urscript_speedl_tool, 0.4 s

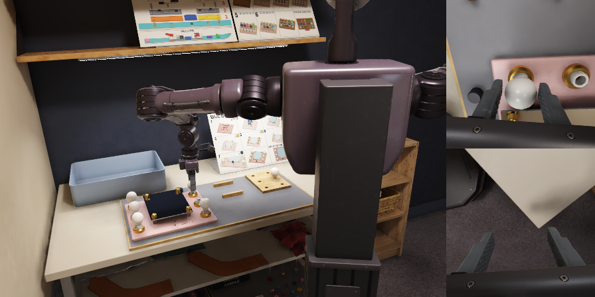R 566 537 1265, 0 100 0, 28 0 96, 69. L -150 607 1268, 0 100 0, 23 0 -97, 46. Base. Camera 1459, -1 34 94, 100 4 0

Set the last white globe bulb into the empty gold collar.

speedl(in_tool([0.000, 0.000, 0.000, 0.00, 0.00, 0.00]), a=5) # right
rq_move(95) # right
speedl(in_tool([0.001, 0.001, -0.057, -0.01, 0.00, 0.01]), a=5) # left
rq_move(147) # left
set_base([0.000, 0.000, 0.000])
